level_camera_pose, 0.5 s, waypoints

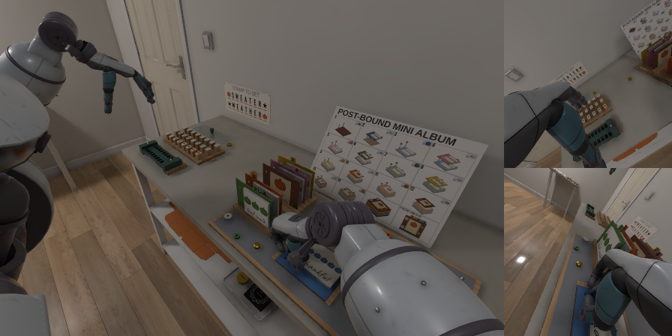R 74 550 415, -2 100 3, -48 -4 88, 10, tips 24 36 134, 26 76 136, 9 55 80. L -423 270 823, 0 100 0, -76 0 -65, 119, tips 21 14 152, 30 -130 154, 6 -130 154. Base. Camera 1353, -2 55 83, 100 3 0
R518638354498600503452496588010t500500500i500500500m500500500 L394567456500600500424500435119t500500500i500500500m500500500 B500500500

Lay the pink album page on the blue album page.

R518638354498600503452496588009t500502499i499503499m500500512
